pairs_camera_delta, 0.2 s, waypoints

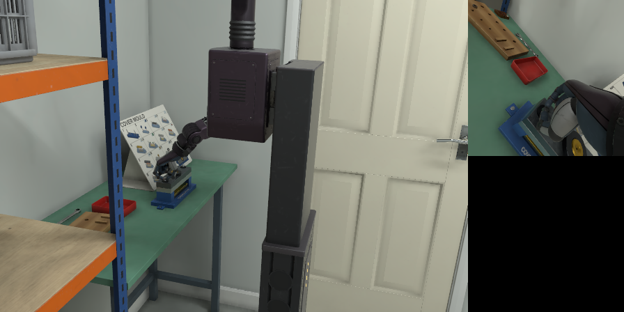R -248 89 1612, -3 96 29, -100 -5 6, 2, tips 15 30 89, 15 52 91, 6 38 53, -9 35 48, -18 35 43. Base. Camera 663, 4 -95 -30

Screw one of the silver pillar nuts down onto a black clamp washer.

position x=+1 y=+0 z=+1 rotation rx=-1.0 ry=+23.9 rz=+7.4 grip=-2 thumb thumb_x=+0 thumb_y=+6 thumb_z=-3 index index_x=+1 index_y=-7 index_z=-3 middle middle_x=+0 middle_y=+0 middle_z=+0 ring ring_x=+0 ring_y=+0 ring_z=+0 little little_x=+1 little_y=-1 little_z=+0 | base forward=+0 left=+0 turn_left=+0.0
